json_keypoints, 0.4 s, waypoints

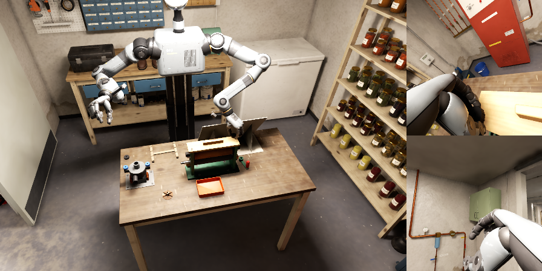R 592 -421 557, 81 14 -56, 51 -63 58, 19, tips 16 22 123, 26 70 125, 6 44 75, -13 40 67. L 480 240 250, 3 3 -100, -73 -68 -4, 25, tips 15 -19 124, 25 -60 125, 6 -60 125, -14 -42 56. Base. Camera 1579 -205 1288, -73 17 -66, 22 98 1
{"right": {"points": [494.3, -437.8, 624.7, 581.9, -408.7, 545.6, 601.9, -433.0, 568.2], "thumb": [16.5, 21.9, 123.1], "index": [25.6, 70.5, 125.1], "middle": [5.6, 43.9, 75.0], "ring": [-13.1, 40.3, 66.7]}, "left": {"points": [476.9, 235.5, 370.0, 463.8, 224.5, 249.2, 496.5, 254.7, 251.1], "thumb": [15.1, -19.0, 123.9], "index": [24.7, -60.0, 124.9], "middle": [5.6, -60.1, 124.8], "ring": [-13.5, -42.5, 56.1]}, "base": [0.0, 0.0, 0.000]}

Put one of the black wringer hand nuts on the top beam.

{"right": {"points": [494.9, -438.0, 624.7, 582.5, -409.1, 545.5, 602.4, -433.3, 568.1], "thumb": [16.6, 22.0, 123.1], "index": [25.8, 70.5, 125.1], "middle": [5.6, 44.0, 75.0], "ring": [-13.3, 40.3, 66.0]}, "left": {"points": [478.4, 231.7, 370.8, 467.3, 233.6, 250.4, 497.1, 230.0, 251.3], "thumb": [19.2, -42.9, 118.1], "index": [23.7, -47.5, 120.4], "middle": [5.6, -50.2, 119.9], "ring": [-13.4, -42.5, 56.0]}, "base": [0.0, 0.0, -0.001]}
